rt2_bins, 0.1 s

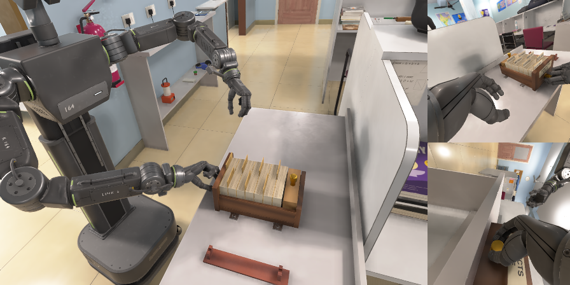R 635 17 26, 82 21 -53, -12 97 20, 19, tips 13 21 104, 19 51 104, 5 54 104, -8 34 51, -17 33 46. L 585 246 140, 2 -43 -90, -99 15 -9, 28, tips 12 -19 104, 20 -59 105, 5 -59 106, -8 -34 55, -17 -32 50. Base. Camera 962 -442 598, -46 66 -59, 85 52 -8

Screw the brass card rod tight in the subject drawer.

0 128 127 128 151 133 128 245 128 129 128 128 127 128 128 127 128 128 128 127 128 128 128 128 128 128 128 128 128 168 128 128 128 128 128 128 128 128 128 128 128 128 128 128 128 128 128 128
